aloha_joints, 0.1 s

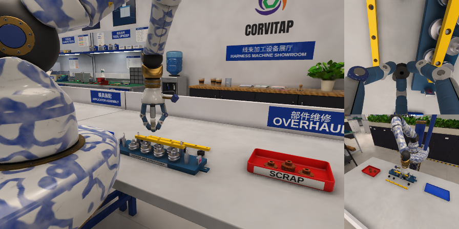R joints 27 51 50 108 -53 48 -103, 503 79 894, 0 0 -100, -90 44 0, 19, tips 0 -18 146, 16 9 146, -15 8 146. Torso joints 590. Base. Camera -94 -361 1111, 84 50 -22, 52 -86 0
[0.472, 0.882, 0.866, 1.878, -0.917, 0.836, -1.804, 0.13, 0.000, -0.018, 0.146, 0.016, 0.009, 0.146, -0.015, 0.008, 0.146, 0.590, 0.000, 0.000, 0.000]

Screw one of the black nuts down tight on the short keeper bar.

[0.556, 0.871, 1.000, 1.949, -0.967, 0.897, -2.211, 0.03, 0.000, -0.003, 0.139, -0.004, -0.002, 0.135, 0.005, -0.003, 0.134, 0.590, 0.000, 0.000, 0.000]
